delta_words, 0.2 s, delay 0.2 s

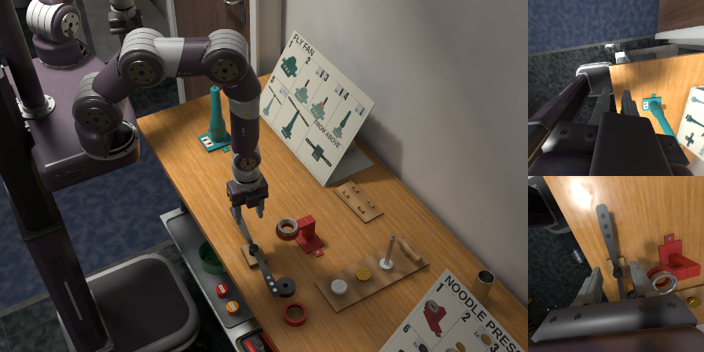R -43 1201 1006, 0 100 0, 93 0 36, 50. L -409 1062 1548, 0 100 0, 98 0 19, 24. Base. Camera 2121, 0 72 69, 100 0 0

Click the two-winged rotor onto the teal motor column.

R right 18 down 41 near 53 ccw 2 L right 0 B500500500
